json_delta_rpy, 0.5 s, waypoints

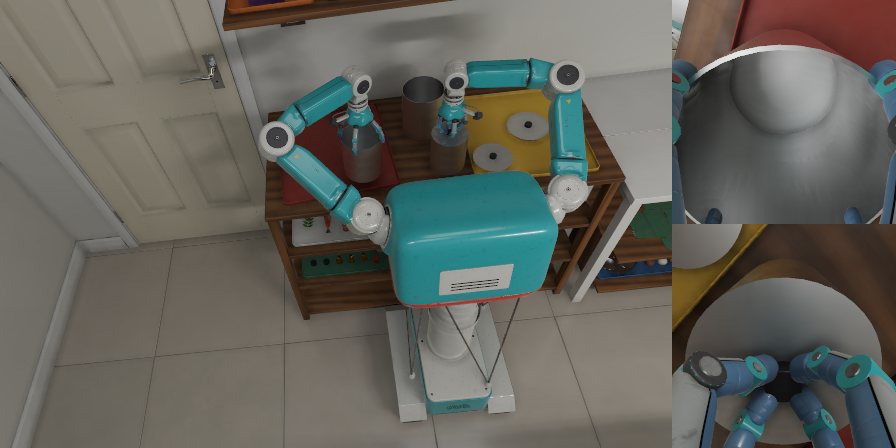R 407 -35 149, 0 -1 -100, 1 100 -1, 14, tips 0 -14 122, 14 0 122, 0 14 122, -14 0 122. L 397 253 181, -1 0 -100, 34 94 0, 124, tips 0 68 124, 69 0 124, 0 -69 123, -68 0 124. Base. Camera -740 289 1267, 60 5 -80, -6 -99 -11

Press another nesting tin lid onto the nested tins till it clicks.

{"right": {"position": {"x": -1.1, "y": -21.5, "z": 28.2}, "rotation": {"roll": -0.1, "pitch": 0.0, "yaw": 0.0}, "grip": 0.00, "thumb": {"thumb_x": 0.0, "thumb_y": 28.8, "thumb_z": -22.9}, "index": {"index_x": -38.0, "index_y": 0.0, "index_z": -36.0}, "middle": {"middle_x": 0.0, "middle_y": -38.9, "middle_z": -37.9}, "ring": {"ring_x": 37.9, "ring_y": 0.0, "ring_z": -34.9}}, "left": {"position": {"x": -0.1, "y": -0.1, "z": 0.5}, "grip": 0.87, "thumb": {"thumb_x": 0.0, "thumb_y": -39.0, "thumb_z": 2.0}, "index": {"index_x": -63.0, "index_y": 9.0, "index_z": -5.0}, "middle": {"middle_x": -1.0, "middle_y": 55.0, "middle_z": -1.0}, "ring": {"ring_x": 62.0, "ring_y": 8.0, "ring_z": -5.0}}, "base": {"forward": 0.1, "left": 0.0, "turn_left": 0.0}}
